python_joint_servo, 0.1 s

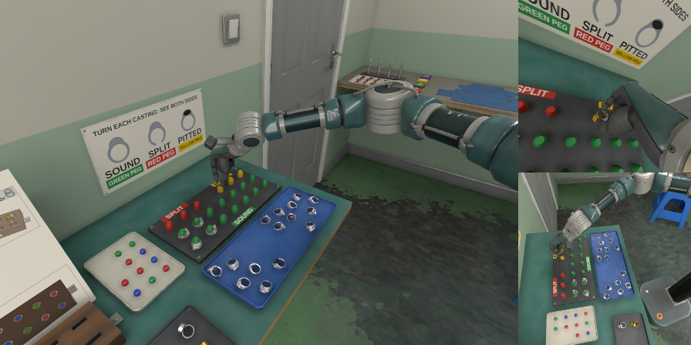R joints 87 43 -102 65 63 -49 67, 731 -302 55, 6 12 -99, 88 -47 0, 10, tips 15 30 125, 15 65 125, 6 44 71, -10 40 64, -21 39 58. Torso joints 666. Base. Camera 322 292 550, 35 -76 -55, -90 -43 1
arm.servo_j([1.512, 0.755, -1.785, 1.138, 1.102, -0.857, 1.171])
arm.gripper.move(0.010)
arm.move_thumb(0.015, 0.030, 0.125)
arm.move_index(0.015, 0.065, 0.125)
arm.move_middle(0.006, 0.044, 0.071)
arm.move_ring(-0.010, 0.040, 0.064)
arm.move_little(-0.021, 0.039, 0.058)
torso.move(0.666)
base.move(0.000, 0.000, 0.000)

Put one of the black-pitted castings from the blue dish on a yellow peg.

arm.servo_j([1.502, 0.754, -1.784, 1.131, 1.099, -0.847, 1.171])
arm.gripper.move(0.000)
arm.move_thumb(0.015, 0.033, 0.124)
arm.move_index(0.015, 0.062, 0.125)
arm.move_ring(-0.010, 0.041, 0.064)
